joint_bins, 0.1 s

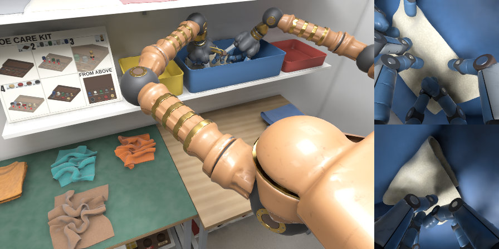R joints 35 91 -77 82 86 -69 -138, 899 -90 394, 42 38 -82, -89 0 -45, 33, tips 0 -9 179, -20 0 142, -1 43 178, -47 0 179. L joints 30 97 -84 79 90 -64 45, 909 45 396, 42 -34 -84, -89 0 -45, 33, tips 0 44 178, 48 0 179, 0 -9 179, 20 0 142. Torso joints 345. Base. Camera -96 506 920, 72 -27 -64, -34 -94 1

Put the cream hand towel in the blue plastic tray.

127 128 128 126 128 128 126 45 128 128 128 128 128 128 128 128 128 128 128 128 127 128 128 126 128 128 126 45 128 128 128 128 128 128 128 128 128 128 128 128 128 128 128 128
